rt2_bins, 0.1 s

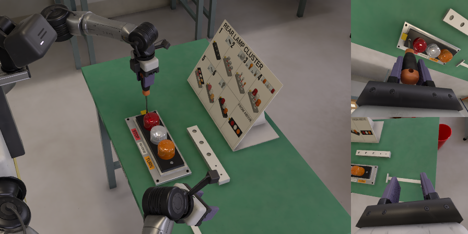R 499 -328 1062, 70 17 -69, 23 -97 0, 48. L 556 222 1036, 0 0 -100, 19 -98 0, 31. Base. Camera 171 -855 1979, 30 65 -70, 91 -41 1

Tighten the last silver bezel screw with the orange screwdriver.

0 128 128 128 128 128 128 124 128 128 128 128 128 170 255 128 128 128
